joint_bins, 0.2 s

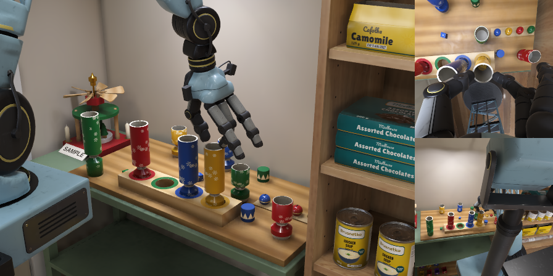R joints -13 22 -28 127 21 26 74, 595 -115 230, 16 -6 -99, -25 -97 2, 37, tips 0 -32 176, 30 110 168, 0 28 178, -30 109 169. Torso joints 548. Camera -440 -733 717, 79 49 -38, 52 -85 -1

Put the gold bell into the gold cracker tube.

128 128 128 128 128 128 128 67 128 128 128 128 135 123 128 128 128 128 135 123 128
